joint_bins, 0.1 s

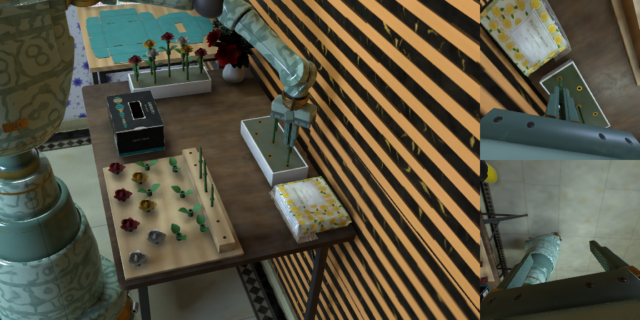R joints 64 67 -63 125 120 -118 95, 368 -298 283, 0 0 -100, 0 -100 0, 110. L joints 75 68 -103 50 125 -72 -61, 413 635 137, 0 0 -100, -87 -49 0, 6. Torso joints 400. Base. Camera 1339 -184 1040, -64 45 -62, 55 83 4

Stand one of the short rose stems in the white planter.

128 128 128 128 128 128 128 255 126 127 128 126 129 129 126 0 128 128 128 128
